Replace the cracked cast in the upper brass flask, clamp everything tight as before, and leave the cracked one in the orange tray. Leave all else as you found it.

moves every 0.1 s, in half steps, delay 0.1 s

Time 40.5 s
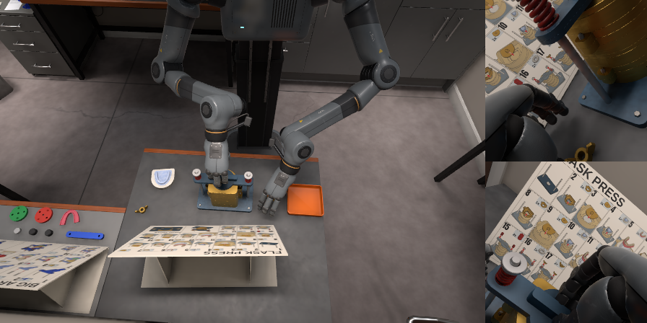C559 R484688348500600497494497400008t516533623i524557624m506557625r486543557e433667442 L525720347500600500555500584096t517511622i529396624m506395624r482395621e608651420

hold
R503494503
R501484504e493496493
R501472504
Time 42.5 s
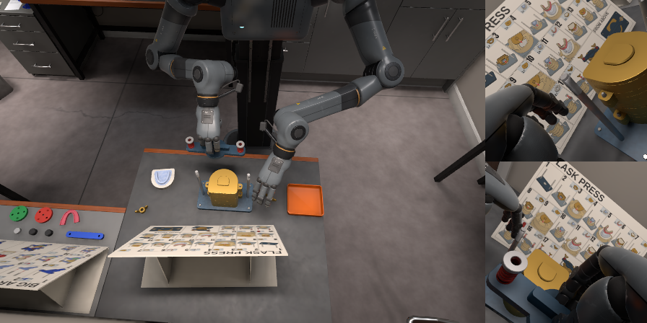C559 R477681371500600496495496400008t517532623i524557624m506557624r486543557e425667459 L518698347500600500547500588096t517511622i529396624m506395624r482395621e608647416

R471590522501502499500e482488565 L429440505501474499500
R471590522e488488559 L415458507501468499500
R473588521e494490551 L408478509500466500500
R477584520e498492541 L408492509500468500500
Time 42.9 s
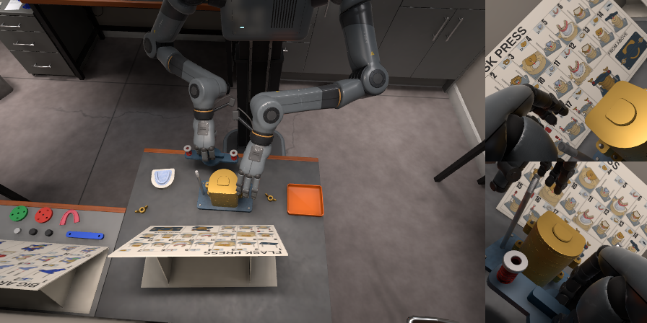C559 R471704376500600497494497400008t517532623i524557624m506557624r486543557e421664476 L499686348500600500525500597096t517511622i529396624m506395624r482395621e589647407

R484576515e502496528 L421502508500472500500
R494562508e508502514 L436506506497476500500
R500544503e508504506 L462514504497484500500
R501528501 L483520503
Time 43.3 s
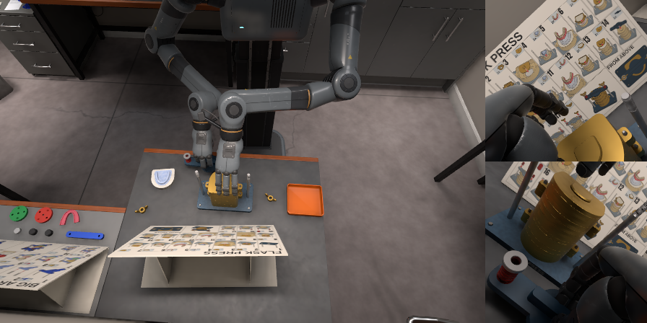C559 R468719378500600497494497400008t517532623i524557624m506557624r486543557e422664480 L485688349500600500507500600096t517511622i529396624m506395624r482395621e572648406

R503516500 L497514503500498500500
R501510501
R501502501 L501500501
hold
